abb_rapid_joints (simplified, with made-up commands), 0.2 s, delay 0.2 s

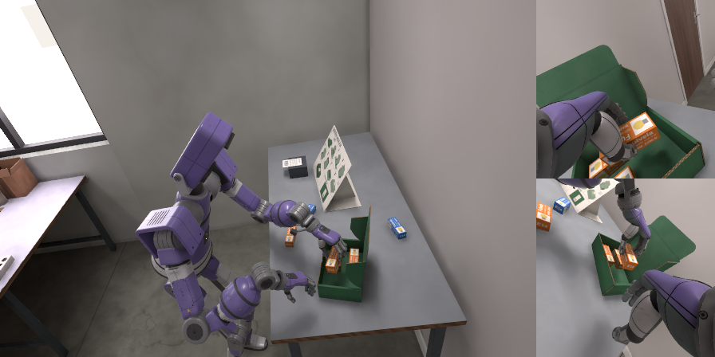R joints 35 31 -15 124 42 -83 -14, 452 -147 130, 13 -5 -99, 70 72 5, 48, tips 15 15 124, 21 78 125, 4 78 125, -12 80 122. L joints 46 13 -27 107 14 -72 24, 555 35 136, 20 -21 -96, -95 20 -24, 34, tips 15 -22 124, 21 -71 125, 4 -71 125, -13 -69 121. Torso joints 468. Base. Camera 724 -889 1226, -31 76 -58, 95 25 -17
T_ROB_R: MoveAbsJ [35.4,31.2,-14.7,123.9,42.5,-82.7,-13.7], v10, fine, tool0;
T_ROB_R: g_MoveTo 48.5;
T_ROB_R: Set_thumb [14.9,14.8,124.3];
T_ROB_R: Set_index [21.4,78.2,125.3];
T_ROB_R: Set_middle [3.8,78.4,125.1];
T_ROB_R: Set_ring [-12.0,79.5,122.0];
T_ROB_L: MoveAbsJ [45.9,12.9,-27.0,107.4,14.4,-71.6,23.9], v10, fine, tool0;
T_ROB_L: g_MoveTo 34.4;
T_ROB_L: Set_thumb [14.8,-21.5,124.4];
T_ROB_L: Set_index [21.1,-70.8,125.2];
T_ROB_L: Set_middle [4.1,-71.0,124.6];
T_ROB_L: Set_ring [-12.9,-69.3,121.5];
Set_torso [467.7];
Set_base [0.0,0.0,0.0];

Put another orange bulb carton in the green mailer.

T_ROB_R: MoveAbsJ [35.3,31.2,-14.7,123.8,42.6,-82.6,-13.8], v10, fine, tool0;
T_ROB_R: g_MoveTo 48.7;
T_ROB_R: Set_thumb [15.3,15.0,124.3];
T_ROB_R: Set_index [21.4,78.0,125.3];
T_ROB_L: MoveAbsJ [52.8,11.7,-35.8,96.4,3.7,-66.7,41.1], v300, fine, tool0;
T_ROB_L: g_MoveTo 19.5;
T_ROB_L: Set_thumb [15.8,-29.5,122.4];
T_ROB_L: Set_index [21.0,-66.5,124.3];
T_ROB_L: Set_middle [4.1,-70.5,124.5];
T_ROB_L: Set_ring [-12.6,-68.0,121.2];
Set_base [0.1,0.0,0.0];
